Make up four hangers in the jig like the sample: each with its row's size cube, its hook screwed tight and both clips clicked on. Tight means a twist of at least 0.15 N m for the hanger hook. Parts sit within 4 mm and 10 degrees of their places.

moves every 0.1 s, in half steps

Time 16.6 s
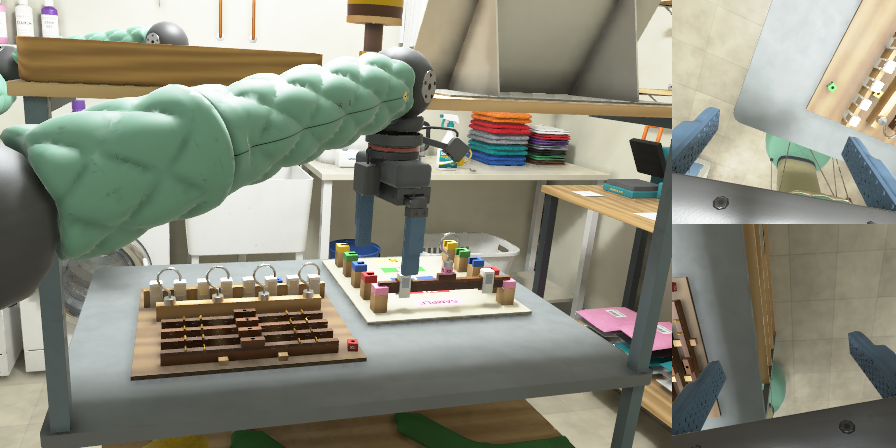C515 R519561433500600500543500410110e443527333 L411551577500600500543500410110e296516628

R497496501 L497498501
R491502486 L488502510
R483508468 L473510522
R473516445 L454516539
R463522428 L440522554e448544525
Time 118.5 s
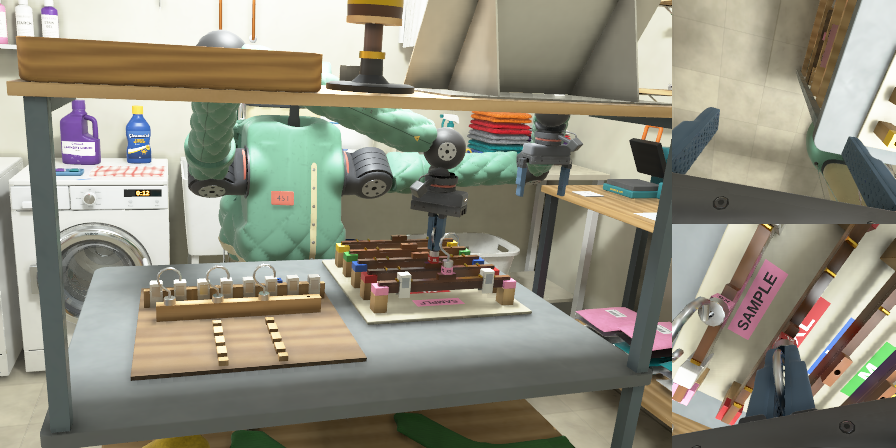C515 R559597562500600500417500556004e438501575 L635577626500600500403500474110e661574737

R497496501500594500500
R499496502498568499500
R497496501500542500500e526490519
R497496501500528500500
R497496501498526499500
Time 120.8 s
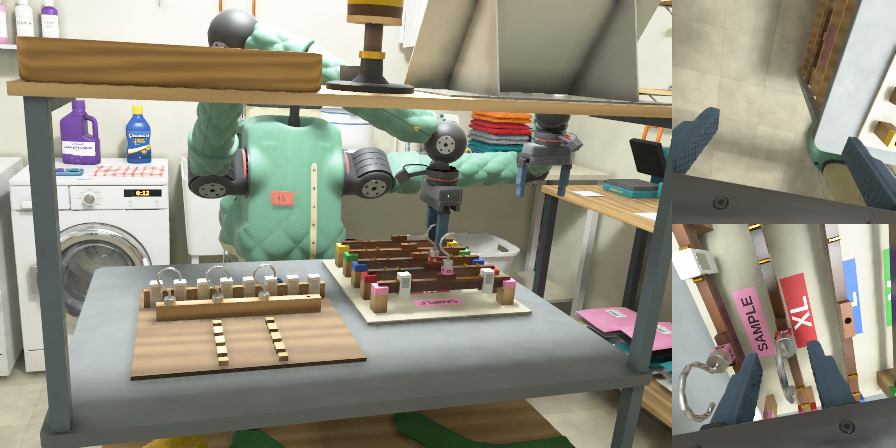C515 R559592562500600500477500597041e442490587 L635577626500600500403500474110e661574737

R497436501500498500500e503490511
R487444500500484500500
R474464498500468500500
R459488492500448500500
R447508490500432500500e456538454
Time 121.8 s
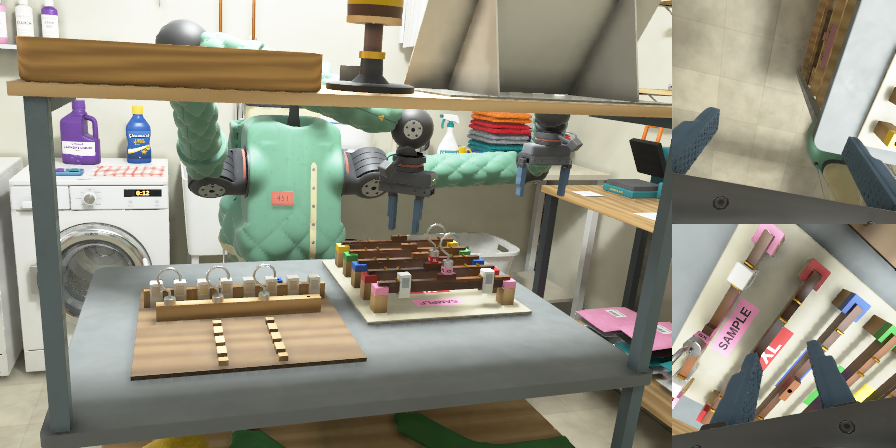C515 R539587558500600500407500536041e417499574 L635577626500600500404500474110e661574737

R442522490500422500500e452554458
R442522490502422501500e453554461
R441522491502424501500e454554467
R445520493500424500500e454552471
R444520490500424500500e456554472
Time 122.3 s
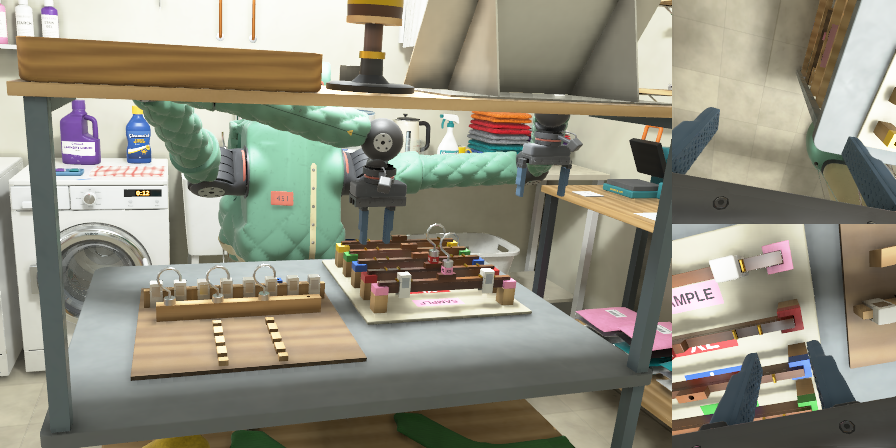C515 R524594555500600500407500464041e400512565 L635577626500600500403500474110e661574737

R446520491500426500500e457552475
R444522490500424500500e455550478
R444520490500424500500e456550481
R446520491500424500500e457550484
R444524490500422500500e456552485
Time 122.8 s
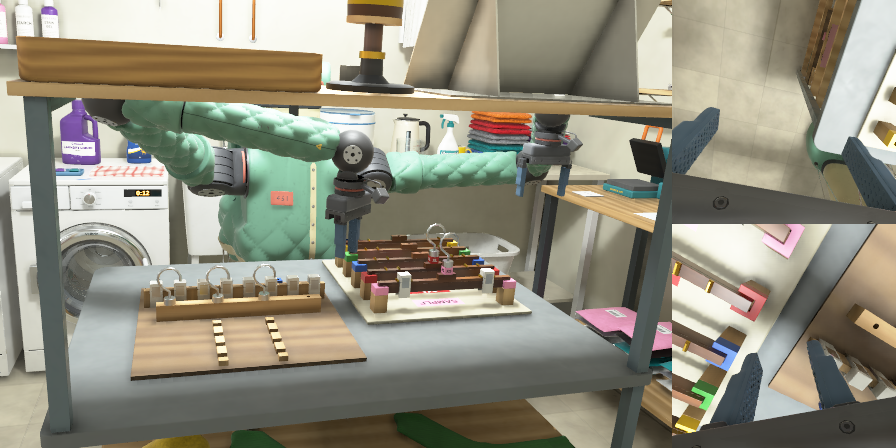C515 R509600552500600500454500411041e384524561 L635577626500600500403500474110e661574737

R446522491500424500500e456548488
R444524490500426500500e457548491
R447528492500432500500e461544493
R460536494500446500500
R472540497499462502500
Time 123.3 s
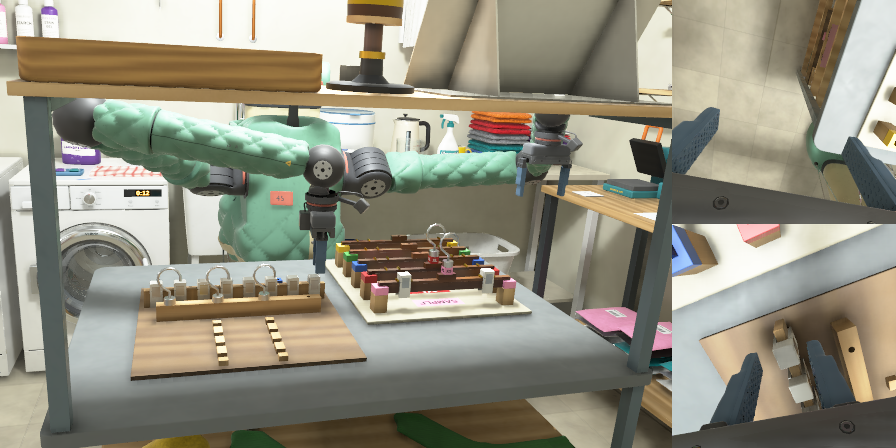C515 R496608549500600500517500402041e371536560 L635577626500600500404500474110e661574737

R485538499499480502500
R496528500
R499516502
hold
hold
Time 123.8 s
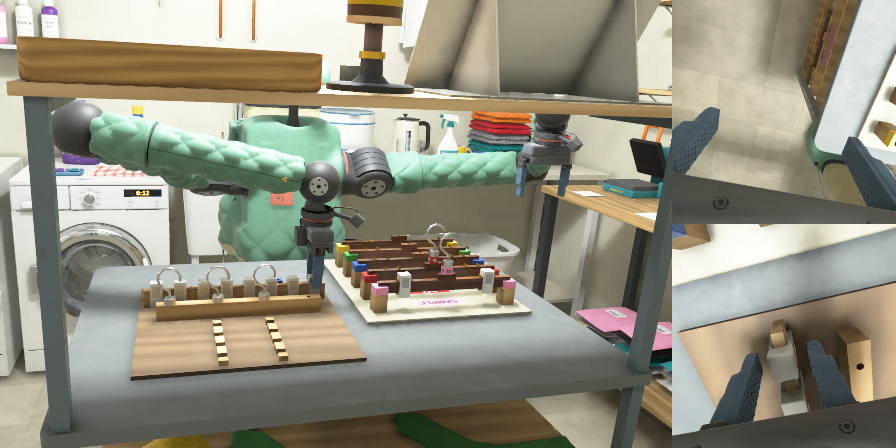C515 R494615549499600500526500403041e370540558 L635577626500600500403500474110e661574737

R496496503501498498460
R495498502
R495498502498498499500
hold
R499498502500500500500
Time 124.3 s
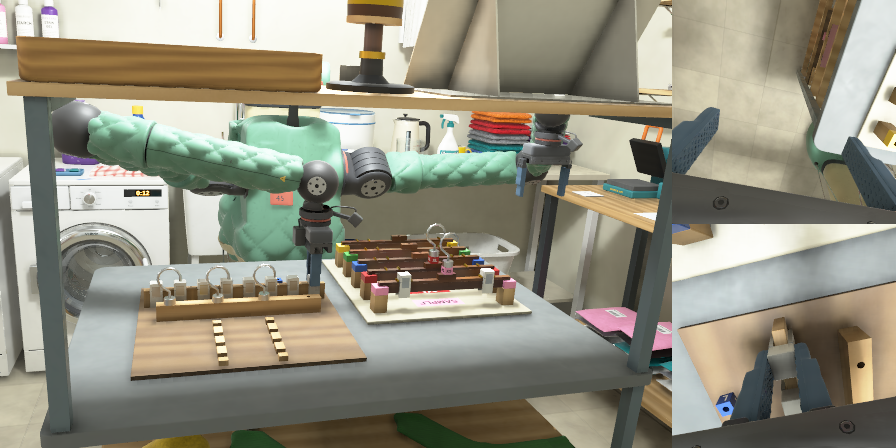C515 R494615549500600500528500404020e369541558 L635577626500600500403500474110e661574737

hold
hold
hold
R497474501
R499450502e509478505
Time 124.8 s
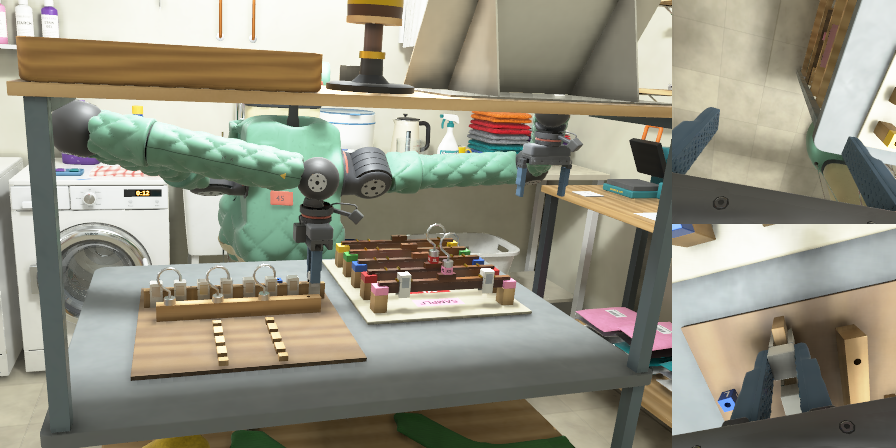C515 R494612549500600500527500404020e369540559 L635577625500600500403500474110e661574737

R506438506e515470506
R518438512e526472502
R549452524e557476492
R578468537e588478483
R595478544e604480483
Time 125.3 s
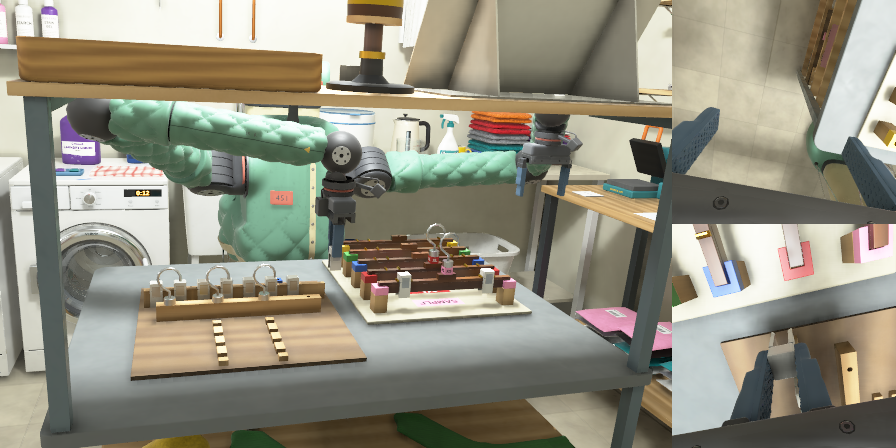C515 R507600555500600500528500404020e379531559 L635577626500600500404500474110e661574737

R598480545e607484487
R595480546e605486490
R595478546e608486494
R598480545e613488497
R597482543e611494500
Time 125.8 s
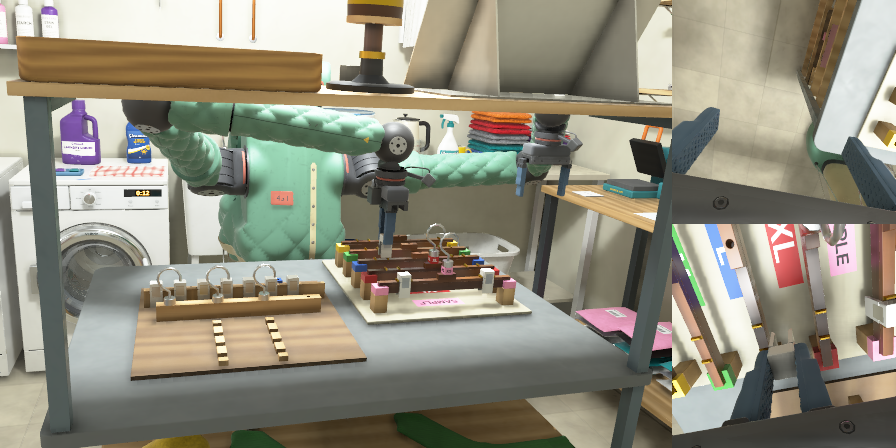C515 R535595567500600500527500404020e407525558 L635577626500600500403500474110e661574737

R599482539e613496506
R601482531e612498510
R601480522e613502513
R602480513e612508515
R603482498e609514517
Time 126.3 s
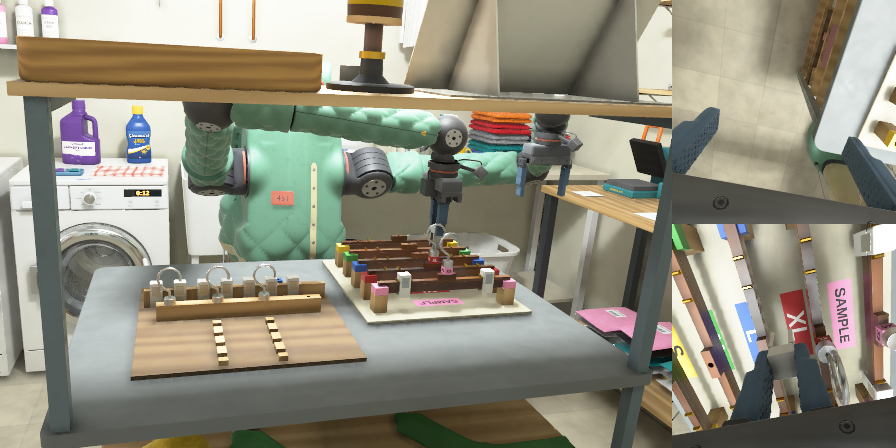C515 R564591573499600501528501404020e436523561 L635577626500600500403500474110e661574737

R600488483498502499500e608520519
R582506478e592530515
R560524480e572536509
R532532487e546534502
R509528496e527528496
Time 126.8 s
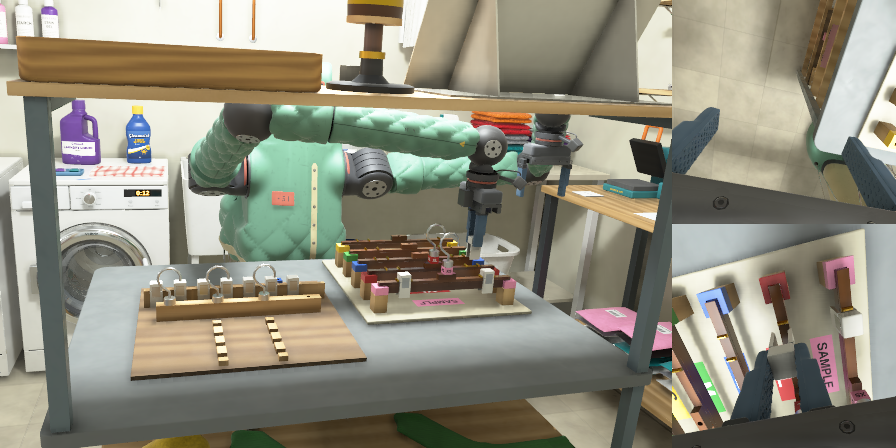C515 R582596568499600500527500404020e455528564 L635577625500600500403500474110e661574737

R496514498e515520497
R496504500e514514499
Re513512500
hold
R497500501
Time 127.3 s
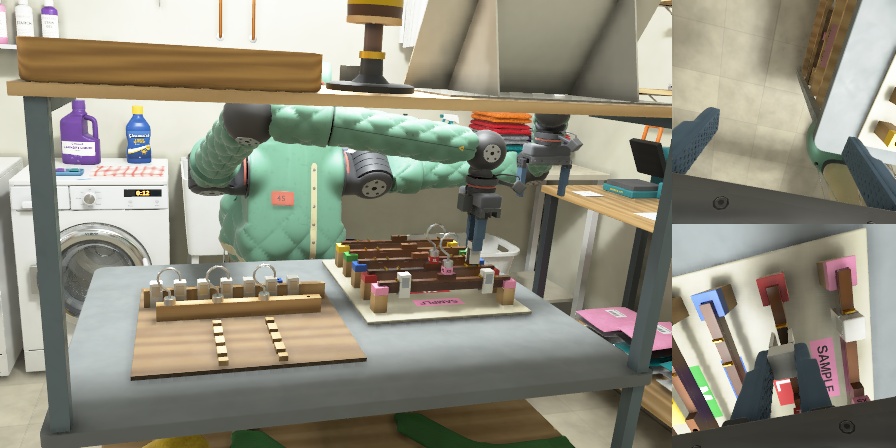C515 R582597568500600500527500404020e455529564 L635577626500600500404500474110e661574737

R497510501
R497524501
R497530501
R496532503e514524496
R496532503e515522497
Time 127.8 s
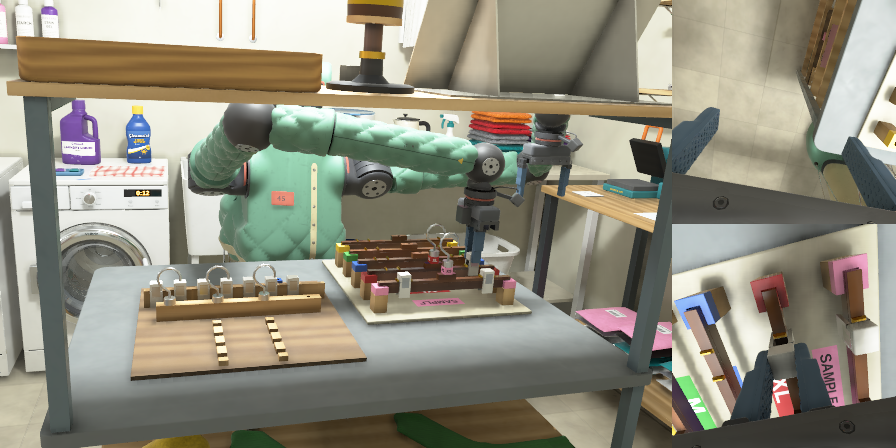C515 R582605568500600500527500404020e456533562 L635577625500600500403500474110e661574737

R496532503e516526495
R497528501e516528495
R497526501e515524497
R497526501
R497524501
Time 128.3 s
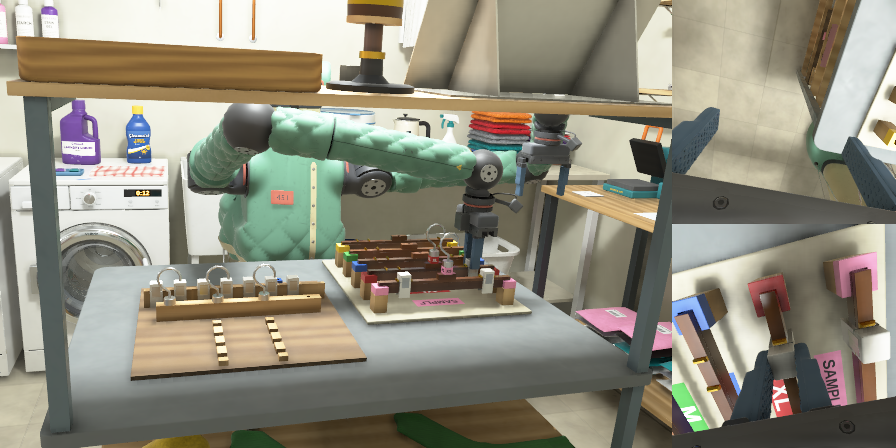C515 R582608568500600500527499404020e456534562 L635577626500600500403500474110e661574737

R497512501502500501500
R497500501
R497498501
hold
R496496503
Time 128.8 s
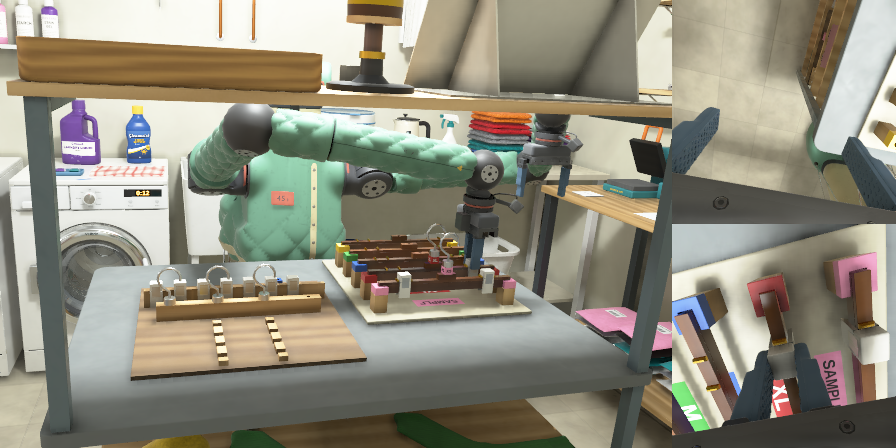C515 R582608568500600501527501404020e456535561 L635577625500600500403500474110e661574737

hold
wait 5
R497496501500500500522
hold
hold
hold
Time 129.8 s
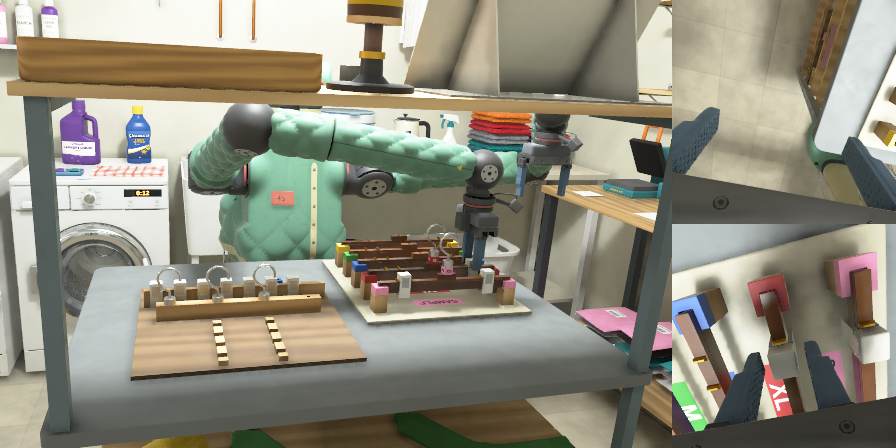C515 R582608568500600500527500404042e455535561 L635577626500600500403500474110e661574737

R496496503
hold
R497496501
hold
R499484502
R499464502e513490509
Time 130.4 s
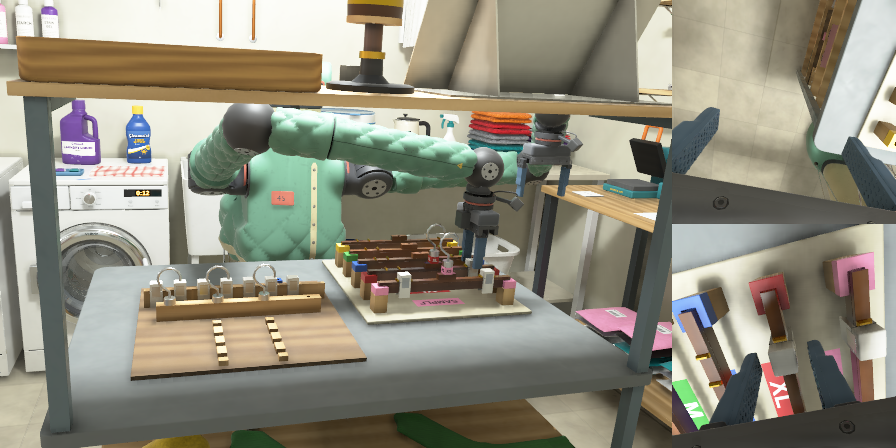C515 R582606568500600500527500404042e455534562 L635577625500600500403500474110e661574737

R487442500
R468428496
R442436490e459478496
R416460483e434484488
R400486479e420496480
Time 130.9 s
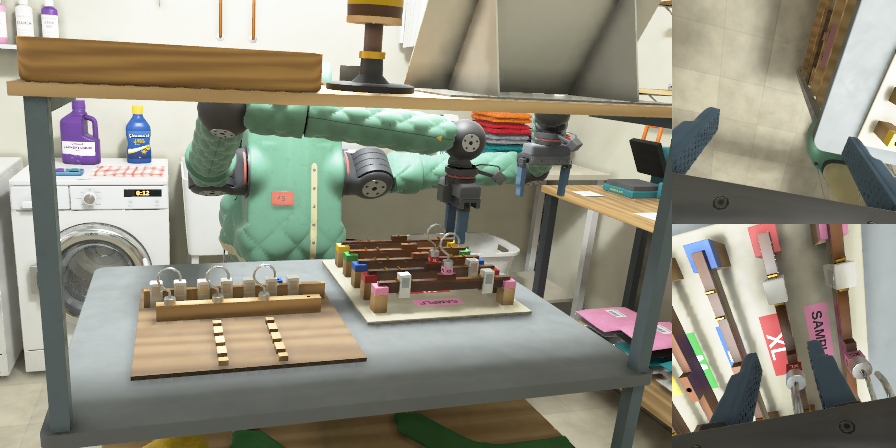C515 R567592565500600500527500404042e443526561 L635577626500600500403500474110e661574737

R396504479e416506478
R394512478e414512479
R396516479e415516482
R396516479e413516485
R393516479e413518490
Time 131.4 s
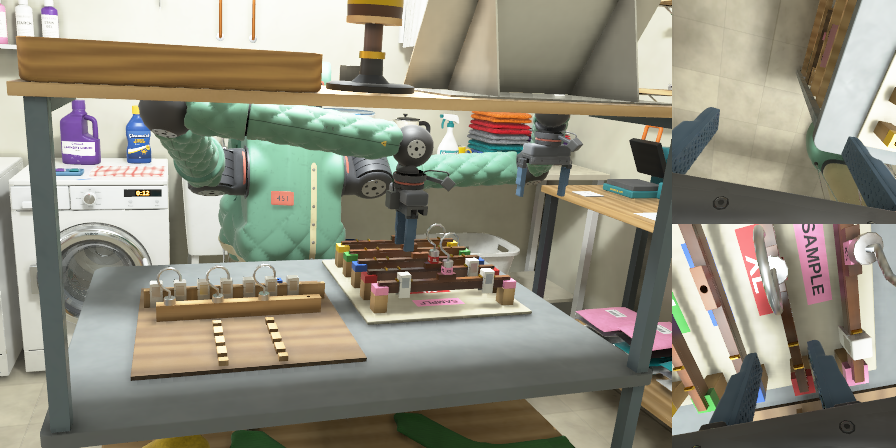C515 R539596559500600500527500404042e415527557 L635577626500600500404500474110e661574737

R394516478e413518492
R396516479e414520495
R398516479e414522500
R398518479e414524504
R396516479e412524508
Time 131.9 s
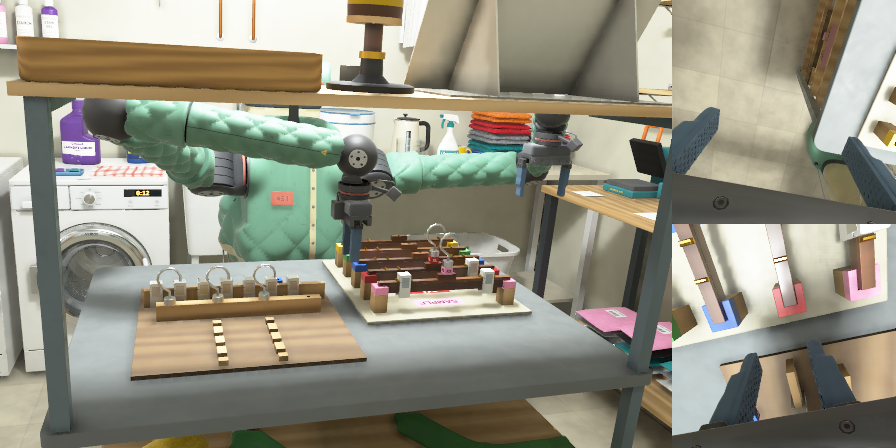C515 R510602552500600500527500404042e387531557 L635577626500600500403500474110e661574737

R396514479e413524510
R399516478e414526513
R400520479e419528516
R418526484499502502500e434528513
R440536489e456530506
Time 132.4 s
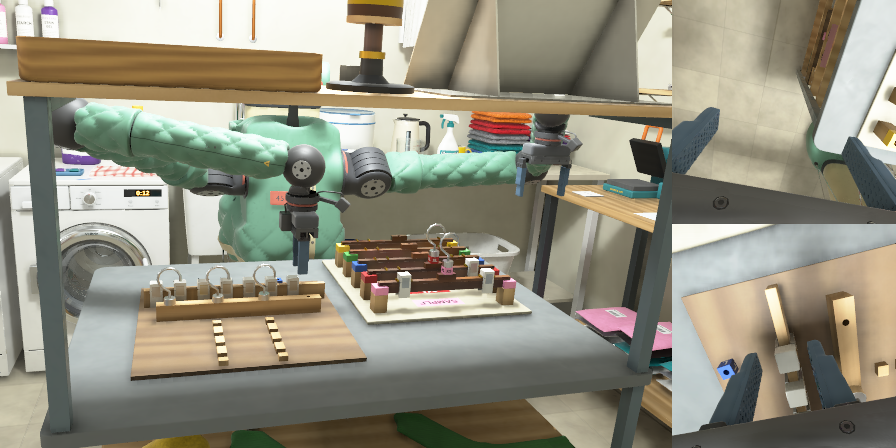C515 R485608547500600500526500403042e362537562 L635577626500600500404500474110e661574737

R469538495e483524498
R488534498
R497522501
hold
hold
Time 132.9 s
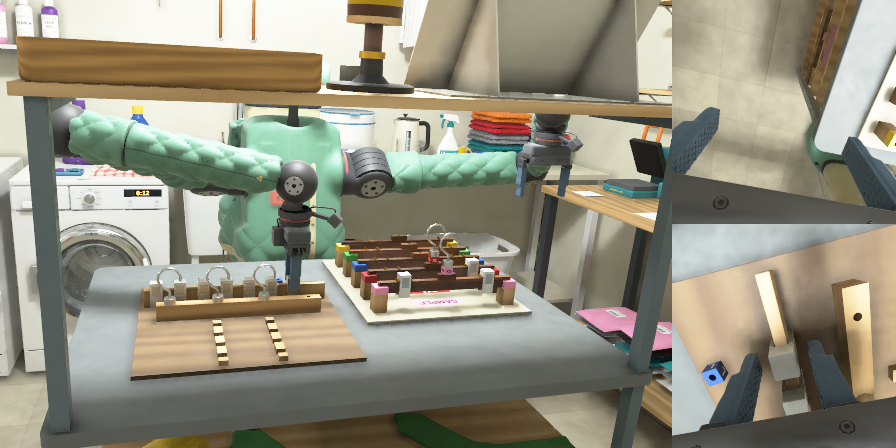C515 R483615546500600500526500403042e359541562 L635577625500600500403500474110e661574737

hold
hold
R497498501500500500460
R497498501500500500460
R497498501501500498466
hold
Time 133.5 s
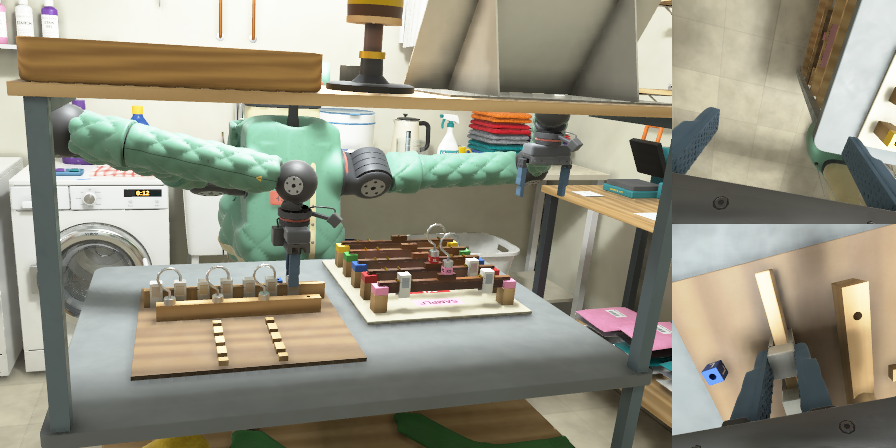C515 R483615546500600500526500403020e358541562 L635577626500600500403500474110e661574737

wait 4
R499500502
hold
hold
hold
R499478502
R499456502
